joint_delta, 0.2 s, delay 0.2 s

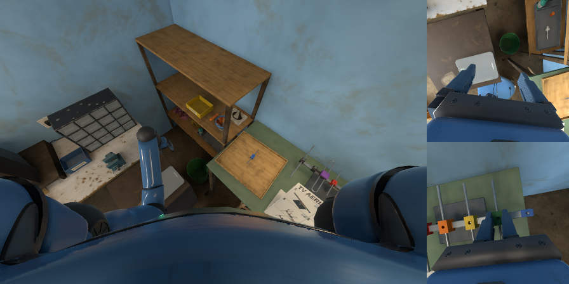R joints 89 38 39 21 -58 -50, 160 -840 137, 31 -32 -89, -73 -68 -1, 21. L joints 8 4 113 0 -106 -169, 477 273 238, 17 2 -98, 32 -95 3, 94. Torso joints 824. Base. Camera 98 -1 955, 51 -1 -86, -3 -100 0

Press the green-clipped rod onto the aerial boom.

R500497509499495502513 L500500499500501500500 B500500500
